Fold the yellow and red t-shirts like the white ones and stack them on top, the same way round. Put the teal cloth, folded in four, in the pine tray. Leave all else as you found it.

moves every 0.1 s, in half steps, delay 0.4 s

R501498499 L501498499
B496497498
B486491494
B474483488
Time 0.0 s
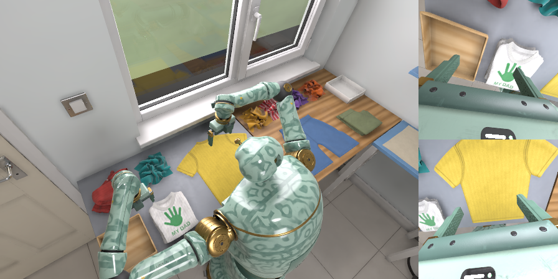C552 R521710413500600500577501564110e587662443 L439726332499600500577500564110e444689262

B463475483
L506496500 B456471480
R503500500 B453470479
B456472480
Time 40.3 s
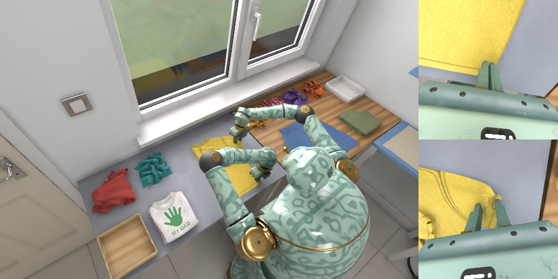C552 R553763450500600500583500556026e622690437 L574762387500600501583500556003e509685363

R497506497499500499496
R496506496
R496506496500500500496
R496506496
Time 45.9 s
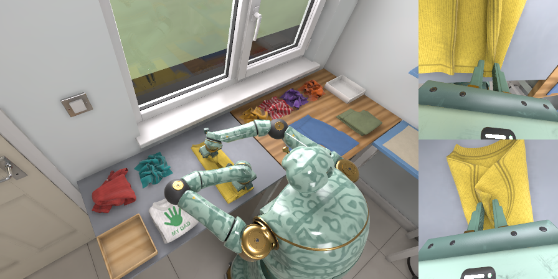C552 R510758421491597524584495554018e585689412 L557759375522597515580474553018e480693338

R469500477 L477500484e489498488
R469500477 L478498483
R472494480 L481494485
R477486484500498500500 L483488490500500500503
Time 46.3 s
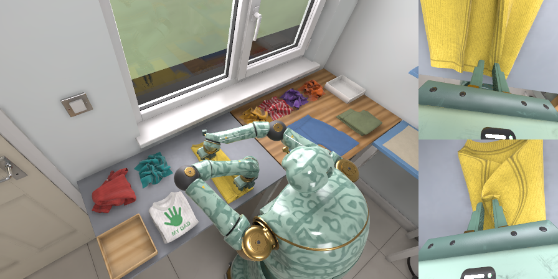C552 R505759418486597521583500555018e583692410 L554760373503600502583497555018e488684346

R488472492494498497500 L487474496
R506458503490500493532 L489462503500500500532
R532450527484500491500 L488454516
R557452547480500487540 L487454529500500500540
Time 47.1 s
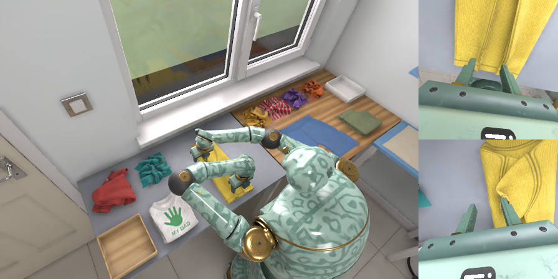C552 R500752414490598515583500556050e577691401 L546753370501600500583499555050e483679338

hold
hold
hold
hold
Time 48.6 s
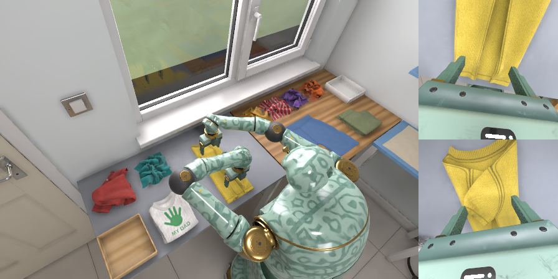C552 R512753426500600499583500555089e582692409 L542753379499600500583501555089e484680340

hold
hold
L500500500
R501500499
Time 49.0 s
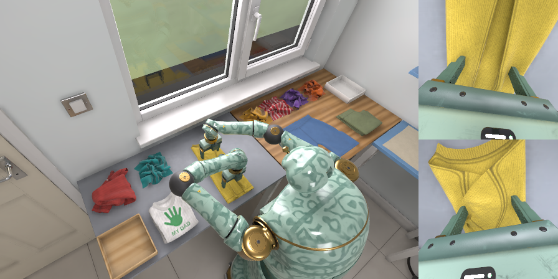C552 R512761426500600500583500555089e582697409 L540761382500600500583501555089e483687341

L500502500
hold
R500502500 L501502499
R504502501500504500500 L499500499500504500500
R512500505499512501500 L493502496500512500500
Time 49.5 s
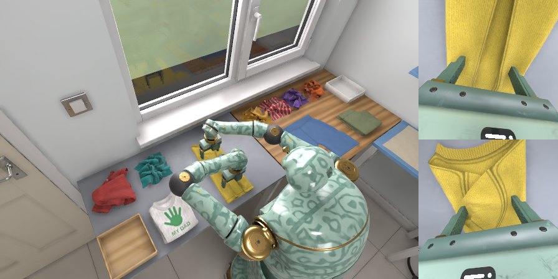C552 R512761426500600501583499555089e582697409 L540761382499600500583500555089e483687341

R517500510499520501500 L487502494500518500500
R522500512500522500500 L485500492500522500500
R522500512500524500500 L483502492500524500500
R523500510500526500500 L480502492500526500500
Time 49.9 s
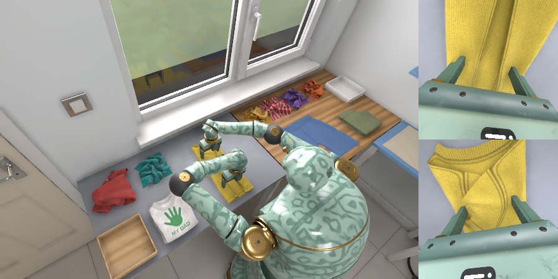C552 R513761426500600501584499555089e582697410 L540761382500600500584500555090e483688341

R526500510500526500500 L478500494500528500500
R527502509499528499500 L478502494500528500500
R527502509499528499500 L479502497500528500500
R529500507500530500500 L477502498500530500500
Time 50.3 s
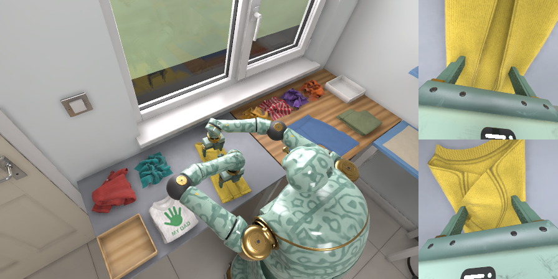C552 R516761428500600500591500541089e587695415 L537761381500600500591500542089e481689338

R530500506500530500500 L474502498500530500500
R530502506500530500500 L473500500499532501500
R530502503500530500500 L473502503500532500500
R533500503500532500500 L473502506500532500500
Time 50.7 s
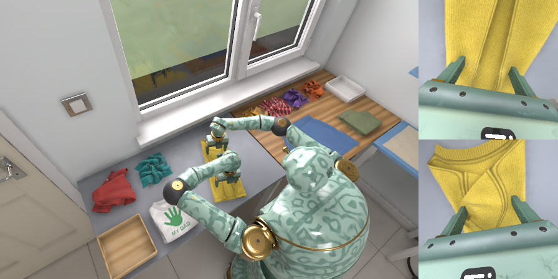C552 R522762430500600500598500522089e592694420 L532761380500600500597500523089e478691334

R531500501500532500500 L472502507500532500500
R530502500499534499500 L471502508500534500500
R530500497500534497500 L469502510501536501500
R532500494501534499500 L471502511501536501500
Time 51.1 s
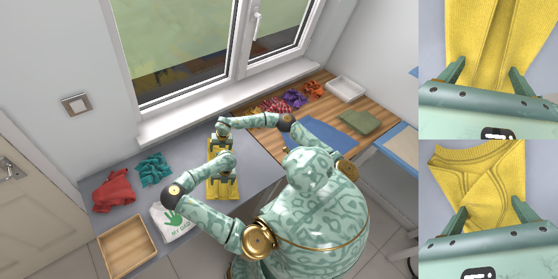C552 R528762431499600500600501500089e599693426 L527761380500600500600500501089e475694331

R534500493500534500500 L472500515500536500500
R529502492500534500500 L471502517500536500500
R528502490499536499500 L471502520500536500500
R528500487499536499500 L471502520501536501500
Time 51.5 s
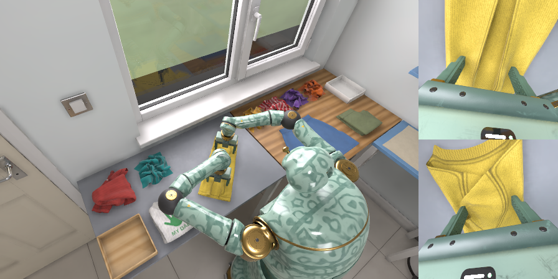C552 R534762431500600500597500476089e605692429 L521761382500600500597500477089e474696327

R529500486500536500500 L474502522501536501500
R526502483501536499500 L473502524500538500500
R523502480500536497500 L473502527499538501500
R522500479499538499500 L474502528501538501500
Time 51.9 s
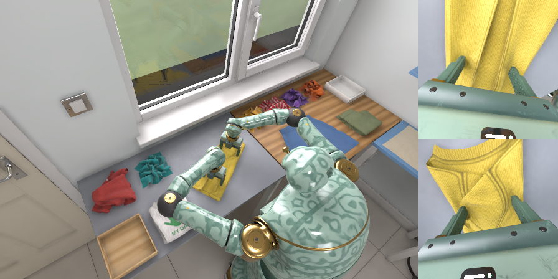C552 R540762430499600500588500452089e611691433 L515761385501600500588500453089e473699326

R522502479500538500500 L477502531501538501500
R519502476500536500500 L480502531500538500500
R517502475500536500500 L480502531500538500500
R514502472499538499500 L482502532501538501500
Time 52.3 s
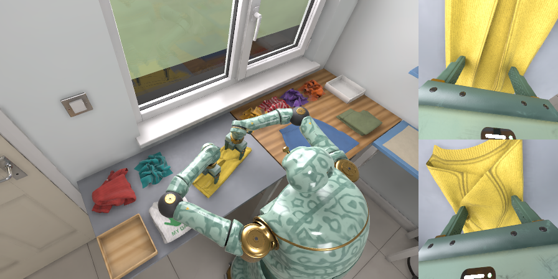C552 R546762426500600500572500431090e616691435 L510761390500600500573500431089e474701327

R513502471499538499500 L483502533501538501500
R510502471500536500500 L485502535501538501500
R507502471500536500500 L488500535500538500500
R504502469499536499500 L490502534499538501500
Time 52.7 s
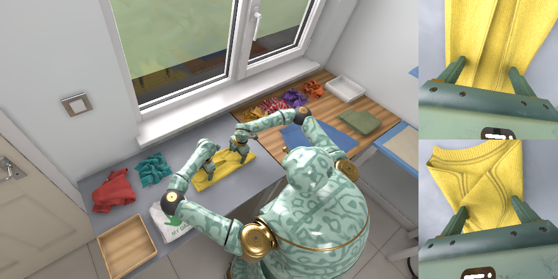C552 R550762422499600500551501414089e619692436 L505761396501600500551500414089e475704330

R501502469499536499500 L490502534501536501500
R501502469499536499500 L493500534501536501500
R498502469499536499500 L495502533501536501500
R496502466500536500500 L499502534501536501500
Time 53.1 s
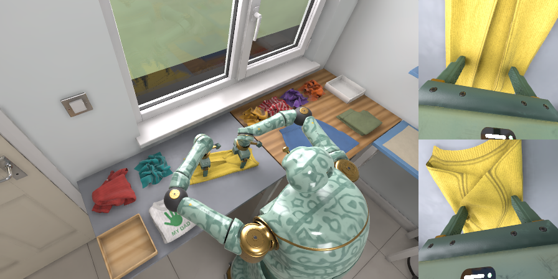C552 R552762416499600500526500403090e620693437 L502761403501600500526500404089e478706335

R493502466500534500500 L500502533501534501500
R491502468499534499500 L502502531501536501500
R489502471499534499500 L503500530501534501500
R487502469499534499500 L506502529500534500500
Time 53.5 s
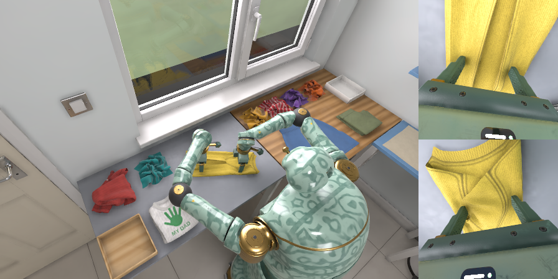C552 R552762410499600500500500400090e618695436 L501761410500600500500500400089e482708340

R486502471500532500500 L506502527500534500500
R485502472500530500500 L507500525501532501500
R485502472500530500500 L510502525501532501500
R483502474499530499500 L511502524501532501500
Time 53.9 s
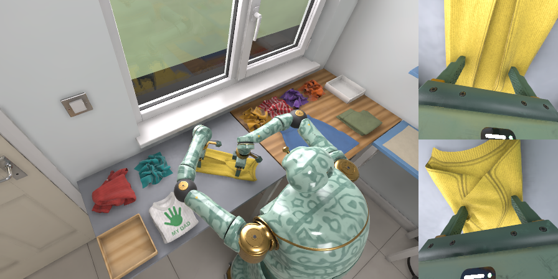C552 R550762403500600500475500403090e615697435 L501761417500600500476500403089e486710346

R482502475497530500500 L511502524501530501500
R480502477499530501500 L511502521501528501500
R480502477500528500500 L512500519500528500500
R480502477499526499500 L514500518500528500500
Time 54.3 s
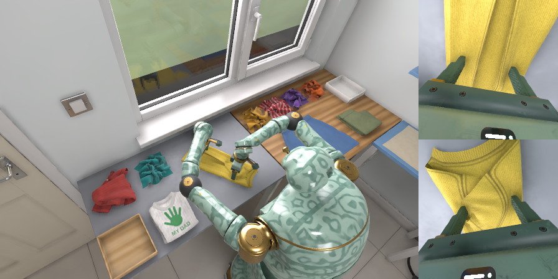C552 R547762398500600501454500411090e610698433 L502762422500600500454500411089e491711350

R481502480499526499500 L515502516501528501500
R481502483499526501500 L515502513501526501500
R481502483499524501500 L513500512501524501500
R479502484500522500500 L515502511500522500500
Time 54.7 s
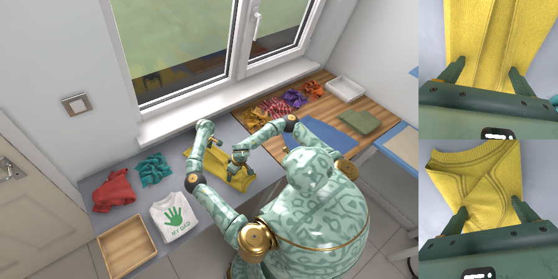C552 R544762393500600500436500424090e605700430 L505761426500600500436500423089e495711354

R482502487500518500500 L513502509500518500500
hold
hold
hold
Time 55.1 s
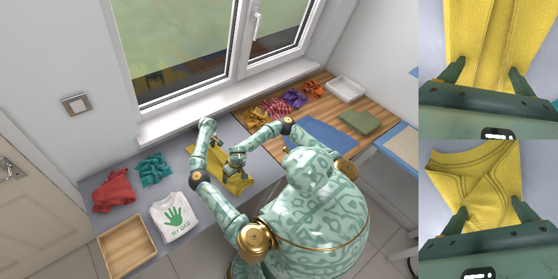C552 R540762390500600500423500437090e601702427 L507761429500600500423500436089e499712357

R500496497 L500496500
R500490497 L500490500
R500484497 L500484500
R500478497 L500480500
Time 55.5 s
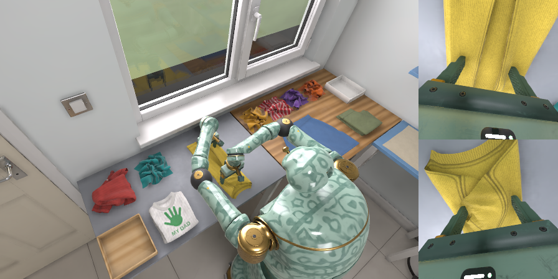C552 R538762388500600500418500443090e599702426 L509762430500600500418500442089e501712359

R500476500500502500500 L501478499
R500474500 L501476499
R500476500 L501478499
R501476499497502500497 L501478499
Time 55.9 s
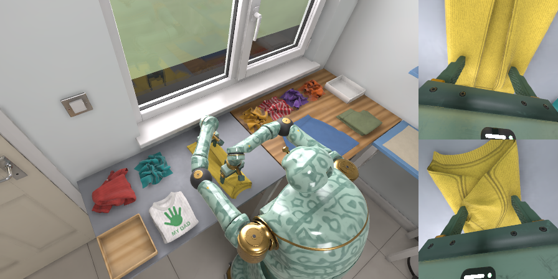C552 R538760388500600500418500443089e599701426 L509760431500600500418500442089e501711359

R501480499497508500497 L501480499499492499500
R503482500496516499500 L500480494500484497495
R507484501496524499500 L498482485498478496500
R511484499493528499493 L495484476497472494495
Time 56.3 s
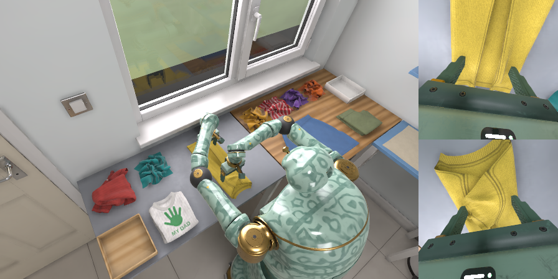C552 R538755388500600500417500444089e599698426 L509755430500600500418500442089e500709359

R516486501493532499500 L493484466495468493500
R519486503493534499496 L491484457494468492496
R523486505493534499500 L487484445494466492500
R529488504490534499496 L486484438494466492495
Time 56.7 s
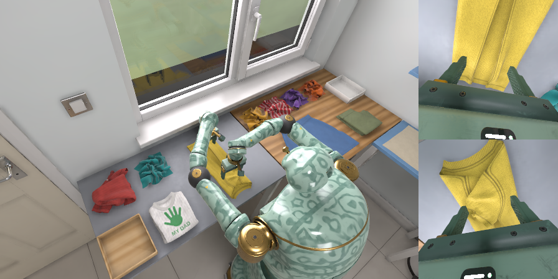C552 R539751388500600497410498455079e600697427 L509751429502600499426501433080e499706358

R530488503490536499500 L488486433495464490500
R530490503491536498495 L491488430495464490496
R530490503491536498500 L494488430494464492500
R528492501491536498496 L498488431494464492495
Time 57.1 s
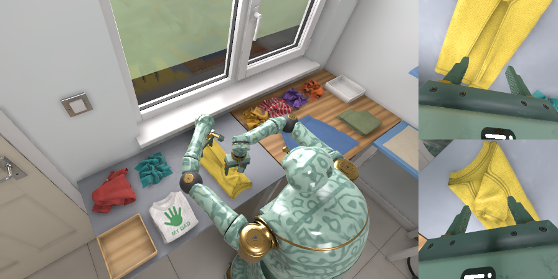C552 R543749389499600491402497479071e604699430 L507748419508600498445502417071e491705351

R527494500491536498500 L505492435494464492500
R521496498491536498496 L513494439494464492497
R517496496493534499500 L519496450494466492500
R514498494494532500500 L526498456495466493500
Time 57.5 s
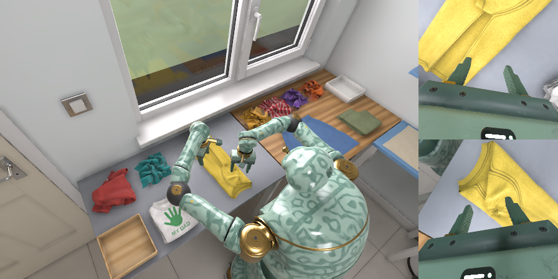C552 R549747390497599485400497505062e611702433 L505746405514599498468503405062e480703338

R512500492497530500500 L531500460498466496500
R510502492499528499495 L533500460500470497495
R510502492500526500500 L533502460499470499500
R510504492500526500500 L535504461500470500500
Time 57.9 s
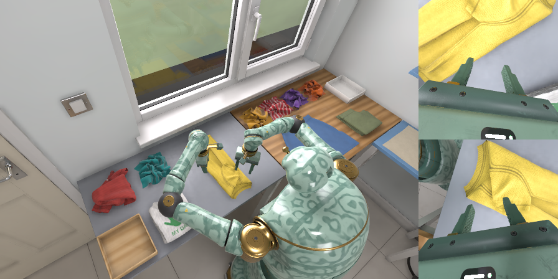C552 R553746390493598480405500531058e617707435 L508745394520598499493501400059e473701327

R510504492500524500500 L538506461500472500500
R510504492500524500496 L538506461499474499496
R508506494500524500500 L538506464499474499500
R507506493500522500500 L538508467500476500500
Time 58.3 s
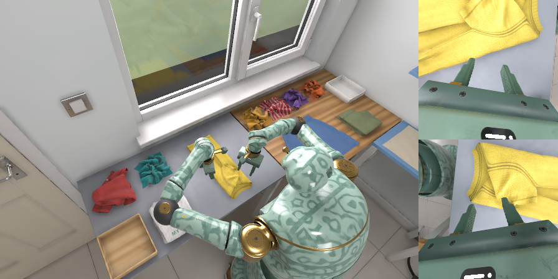C552 R555746388489598481413500549053e619710436 L515745386520598504517500401054e471700320

R507506493500520500500 L540510468500478500500
R507506493500518500497 L538508470499480499497
R505508494500518500500 L538508473499480499500
R505508494500516500500 L534508477500482500500
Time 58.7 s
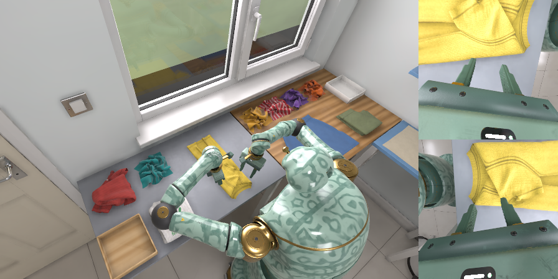C552 R557748387486598483423500564049e621713436 L523747378519598508536501407050e469699316

R505506494500514500500 L532508480500484500500
R505506494500512500500 L530506482500486500500
R504504496500510500500 L528506485500488500500
R504504496500508500500 L522504488501490499497
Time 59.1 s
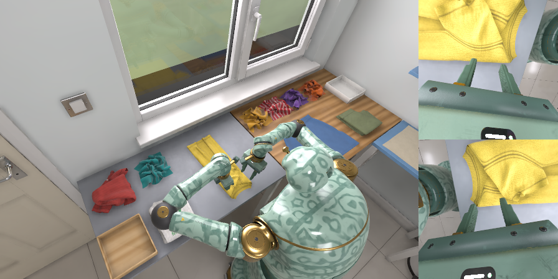C552 R558749386484598485432500574046e622715436 L531749373518598510549500413047e469698316

L512502492500494497497
R501500499500502500500
L501500499
hold
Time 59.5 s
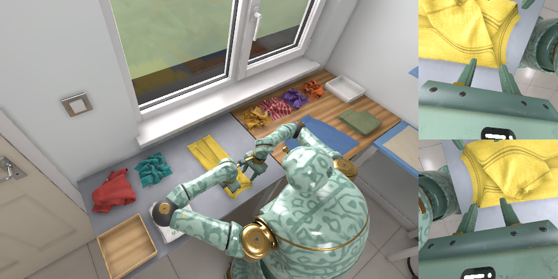C552 R559751385483598487439500579046e622717436 L537751370516598512558501418047e470698318

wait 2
R500512500501500499500 L500508500
R497524503 L500520503500500503500
R494534503 L497530506
R496540504 L499534507
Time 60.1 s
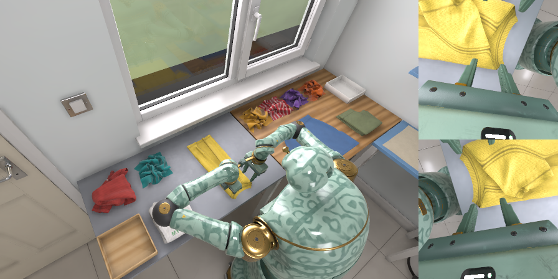C552 R559751384483598487440500580046e622717435 L538751369517598513559500419044e470698318

R496538504501502499500 L499532504
R497528503 L500524503
R497514500 L499512501
R500504500500500500497 L500504500
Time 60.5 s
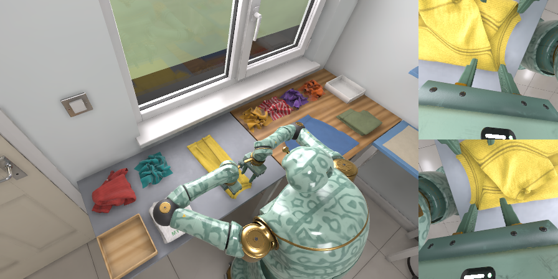C552 R558755385483598487440500580046e622719435 L537755370516598512559500419044e470700319

hold
hold
hold
hold
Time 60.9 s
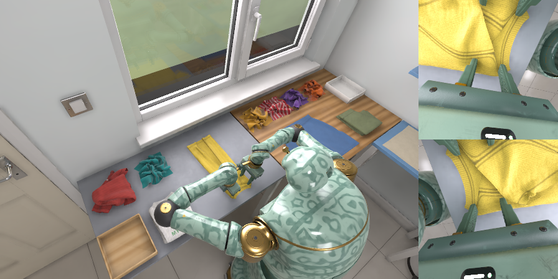C552 R557761386484598488441500580046e623723434 L537760371516598512559500419044e471704320

R499500499 L501500499
R499504499 L501502499
L503504500
R501504499 L501506501
R501506499 L501506501
R500506497 L501506499
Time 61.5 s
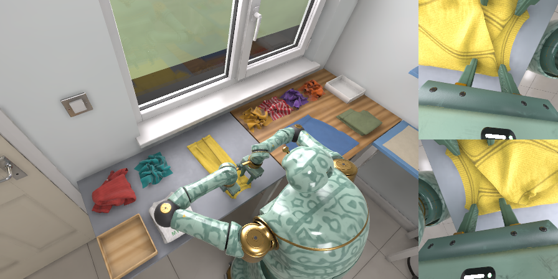C552 R557762386484598488441500580043e623723434 L537760371516598513559501420044e471704320

R500506497
hold
R500504500500500500497 L500504500499500499497
R499506501 L500504503
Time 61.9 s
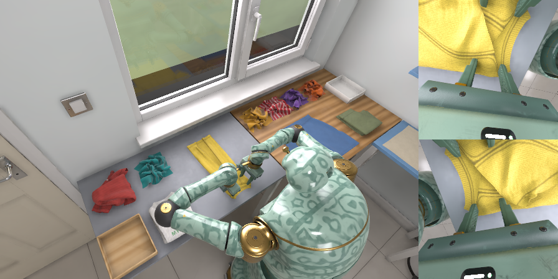C552 R557762386484598488441500580044e623723434 L537761371516598513559501419044e471705320

R499506501499500499495 L500504503500500500495
R497504503 L497504503500500500500
R497504503500500500496 L497504503499500499496
R497506503
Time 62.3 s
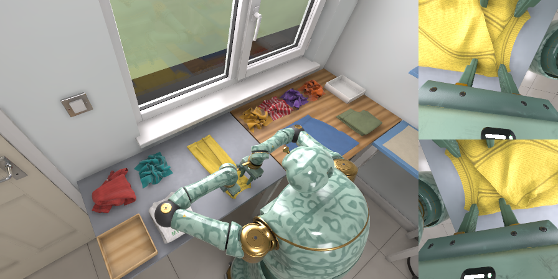C552 R557763386484598488441500580041e623723434 L537761371516598513559501420041e471705320

R497506503500500500496 L497504503500500500496
L497506506
R497504503499500499496 L497506503500500500496
R496506504 L497504503
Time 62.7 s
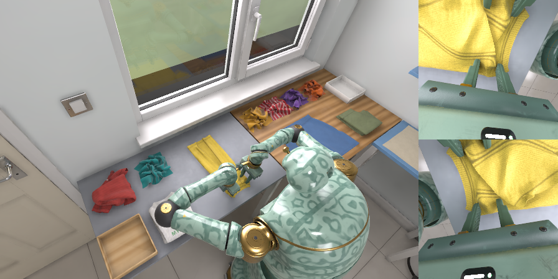C552 R557763386484598488441500581033e623723434 L537761372516598513559501420033e471705320

R496506504500500500496 L497504503499500499496
L497506503
R497504503500500500495 L497506503500500500496
R497506506 L496506504
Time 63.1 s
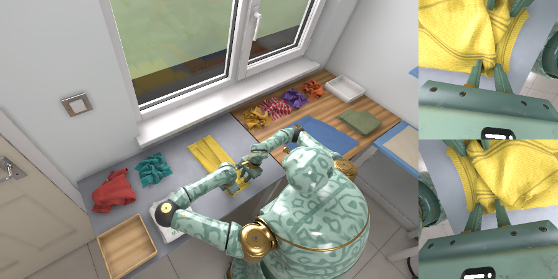C552 R556763387484598488441500581026e623723434 L536761372516598513560501420026e471705320

R497506503500500500496 L497504503499500501495
R496506504 L496506504
R496504504499500499495 L497506506499500499495
hold
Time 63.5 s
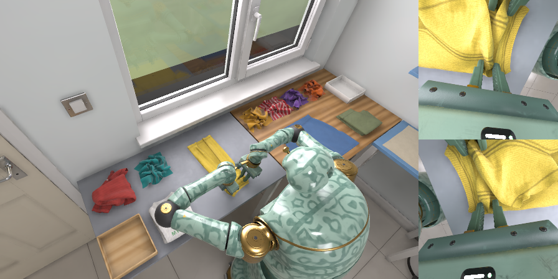C552 R556763388484598488441500581018e623723434 L536761373516598513560501420019e471705320

R497506503500500500497 L497506503500500500497
R497506506 L496506504
R497506506 L496504504
R495506506 L496506504
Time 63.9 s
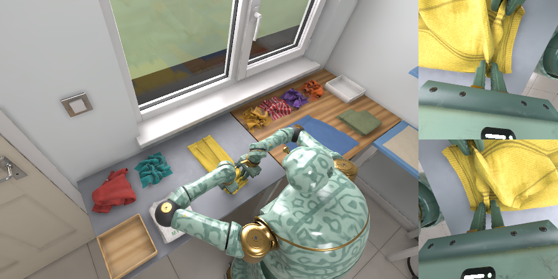C552 R555763388484598488441500581011e623723434 L535761374516598513560501420011e471705320

R496504504
hold
R499506501
hold
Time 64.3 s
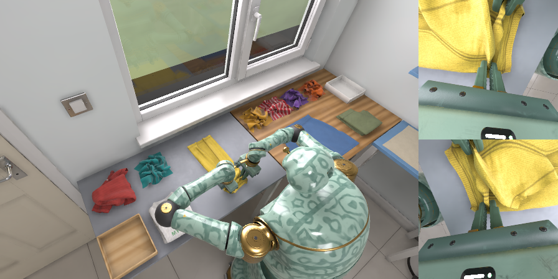C552 R555763389484598488441500581008e623723434 L535761374516598513560501420008e471705320

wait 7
R499504501499498501500 L499504501499500499500
R499500501 L499500501
R499492501 L499492501
R500482500 L500482500500500500495
R501468499 L500470500
